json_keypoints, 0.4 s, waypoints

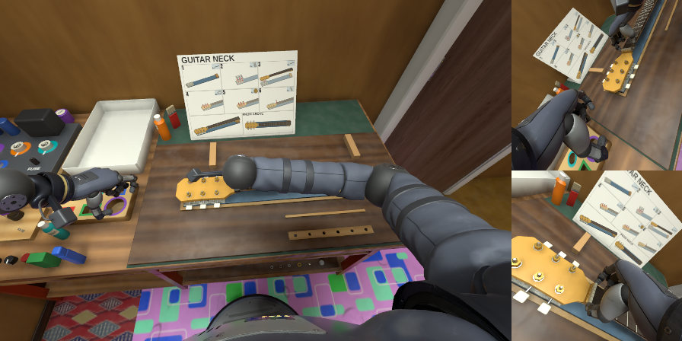R 494 -12 928, 0 0 -100, 100 -8 0, 25, tips 15 19 124, 15 73 125, 6 43 69, -10 41 61, -21 40 55. L 435 283 995, 0 0 -100, -77 64 0, 37, tips 15 -11 112, 15 -82 113, 7 -43 74, -10 -40 66, -22 -39 59. Base. Head -9 54. Camera 122 -11 1493, 58 -9 -81, -16 -99 0
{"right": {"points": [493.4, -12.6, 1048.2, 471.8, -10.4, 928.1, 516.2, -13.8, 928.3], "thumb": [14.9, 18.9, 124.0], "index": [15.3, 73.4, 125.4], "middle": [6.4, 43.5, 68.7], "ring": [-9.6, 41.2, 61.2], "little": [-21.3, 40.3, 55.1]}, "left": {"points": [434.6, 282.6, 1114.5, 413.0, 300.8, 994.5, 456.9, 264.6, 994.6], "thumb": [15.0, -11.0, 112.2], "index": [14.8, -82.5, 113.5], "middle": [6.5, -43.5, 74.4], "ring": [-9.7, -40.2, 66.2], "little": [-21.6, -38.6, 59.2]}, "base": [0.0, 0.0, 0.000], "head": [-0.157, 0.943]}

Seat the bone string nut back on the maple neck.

{"right": {"points": [493.6, -12.6, 1050.4, 479.2, -10.8, 930.3, 509.1, -13.1, 930.5], "thumb": [15.0, 23.4, 123.5], "index": [15.0, 68.8, 124.3], "middle": [6.4, 43.5, 68.6], "ring": [-9.7, 41.4, 61.2], "little": [-20.5, 40.2, 55.7]}, "left": {"points": [434.6, 282.7, 1114.5, 413.1, 300.7, 994.5, 456.6, 264.8, 994.5], "thumb": [14.9, -11.0, 112.2], "index": [14.7, -82.0, 112.9], "middle": [6.6, -43.6, 73.7], "ring": [-9.7, -40.2, 66.3], "little": [-21.6, -39.1, 58.7]}}
